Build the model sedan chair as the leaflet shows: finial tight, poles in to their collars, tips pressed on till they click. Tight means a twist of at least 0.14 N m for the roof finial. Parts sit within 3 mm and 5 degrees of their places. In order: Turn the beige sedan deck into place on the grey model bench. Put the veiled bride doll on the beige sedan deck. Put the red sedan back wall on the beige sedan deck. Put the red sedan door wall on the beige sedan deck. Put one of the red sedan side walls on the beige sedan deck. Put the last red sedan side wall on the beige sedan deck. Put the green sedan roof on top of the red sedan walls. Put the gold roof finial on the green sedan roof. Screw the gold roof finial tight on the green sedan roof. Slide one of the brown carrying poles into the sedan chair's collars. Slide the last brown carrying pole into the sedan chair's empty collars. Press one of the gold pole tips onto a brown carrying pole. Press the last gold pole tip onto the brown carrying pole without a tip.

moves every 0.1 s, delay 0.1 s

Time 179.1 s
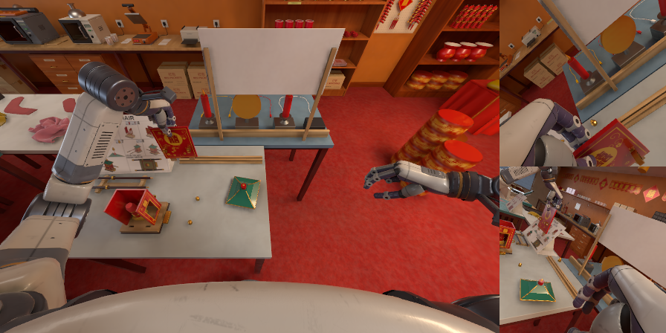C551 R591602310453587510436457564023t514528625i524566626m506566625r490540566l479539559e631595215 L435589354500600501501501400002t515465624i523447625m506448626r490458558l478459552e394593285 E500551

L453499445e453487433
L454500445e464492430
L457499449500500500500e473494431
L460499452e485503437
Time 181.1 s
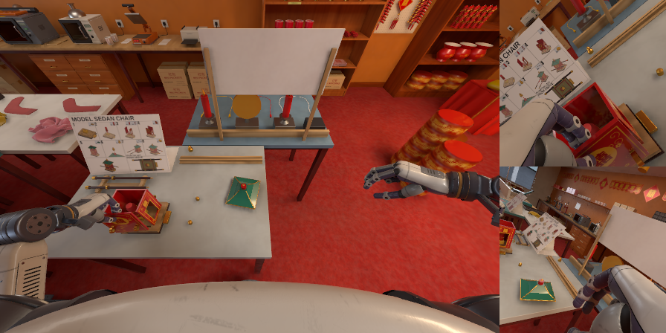C551 R591602310453588510435458564023t514528625i524566626m506566625r490540566l479539559e631595215 L389636303500600500501500400002t515464624i523446626m506448626r490458558l478459552e404619205 E500551

hold
L500500501501501500500
L499503506503505499500
L498506510505508499500
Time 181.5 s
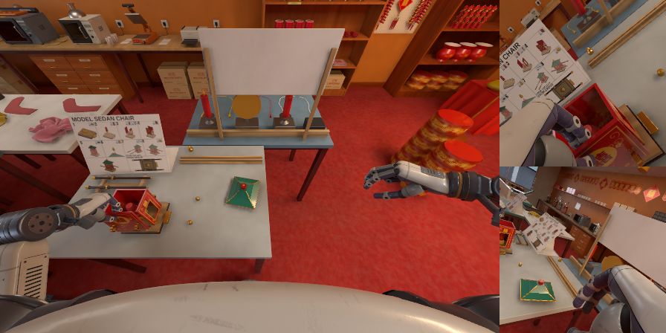C551 R591602310453588510435458564023t514528625i524566626m506566625r490540566l479539559e631595215 L389637305500600502499502400002t515464624i523446626m506448626r490458558l478459552e404619206 E500551

L498506510505508499500
L499505506503505499500
L500503502
hold
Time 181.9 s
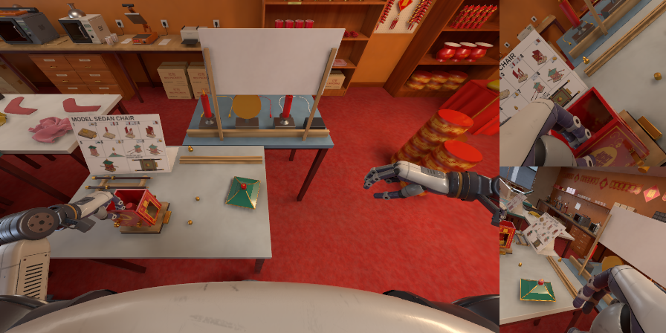C551 R591602310453588510435458564023t514528625i524566626m506566625r490540566l479539559e631595215 L388639307502600506491506401002t515464624i523446626m506448626r490458558l478459552e404619207 E500551

hold
hold
hold
L501502500502500500500
L501504499
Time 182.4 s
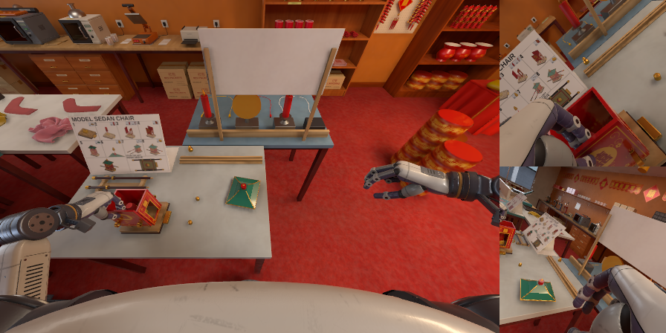C551 R591602310453588510435458564023t514528625i524566626m506566625r490540566l479539559e631595215 L388639308502600507491507401002t515464624i523446626m506448626r490458558l478459552e404619207 E500551

L501505499502500500500
L500505499
L500505500
L500505500
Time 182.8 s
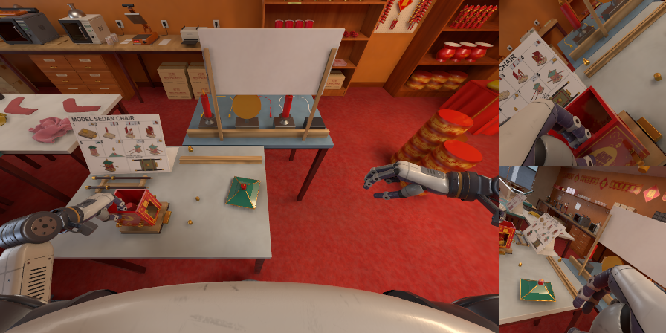C551 R591602310453587510436458564023t514528625i524566626m506566625r490540566l479539559e631595215 L389641307502600509491509401002t515464624i523446626m506448626r490458558l478459552e406620205 E500551

L500505500
L500505500
L500505500
L500504500
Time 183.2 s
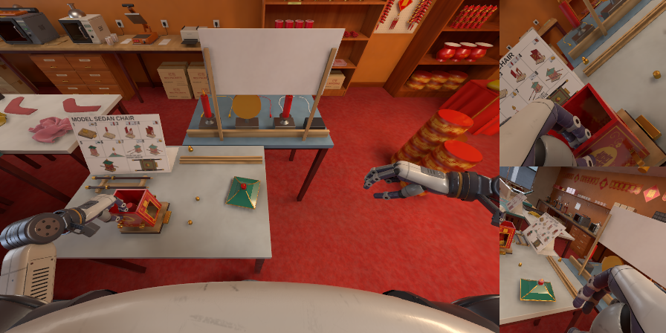C551 R591602310453588510436458564023t514528625i524566626m506566625r490540566l479539559e631595215 L389643307502600509491509401002t515464624i523446626m506448626r490458558l478459552e407620205 E500551

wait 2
L500501500t499495498m500503498
Lt500498500i500501500m500501500
Lt500501500i500499500m500499500
Lt500503500i500497500m500497500
Lt500505500i500494500m500495500
